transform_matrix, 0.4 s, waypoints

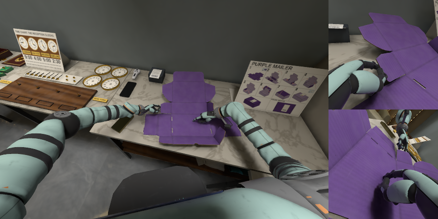R 412 -322 5, 4 5 -100, 47 88 6, 0, tips 27 65 79, 25 94 101, 5 34 54. L 508 -54 18, -36 -66 -65, -90 44 5, 0, tips 28 -65 79, 24 -92 102, 5 -34 54. Base. Head -10 49. Camera 103 -14 615, 59 -11 -80, -17 -99 1
right matrix: -0.881 0.471 0.039 0.412 0.473 0.880 0.045 -0.322 -0.013 0.058 -0.998 0.005; gripper: 0.000; thumb: 0.027 0.065 0.079; index: 0.025 0.094 0.101; middle: 0.005 0.034 0.054
left matrix: -0.251 -0.897 -0.364 0.508 -0.606 0.439 -0.664 -0.054 0.755 0.054 -0.653 0.018; gripper: 0.000; thumb: 0.028 -0.065 0.079; index: 0.024 -0.092 0.102; middle: 0.005 -0.034 0.054
base: 0.000 0.000 0.000
head: -0.171 0.858

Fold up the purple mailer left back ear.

right matrix: -0.880 0.475 0.018 0.412 0.475 0.880 -0.004 -0.323 -0.018 0.005 -1.000 -0.006; thumb: 0.028 0.066 0.080; index: 0.022 0.082 0.105
left matrix: -0.321 -0.893 -0.316 0.473 -0.678 0.450 -0.581 -0.071 0.661 0.028 -0.750 0.042; index: 0.024 -0.093 0.102; middle: 0.004 -0.034 0.054
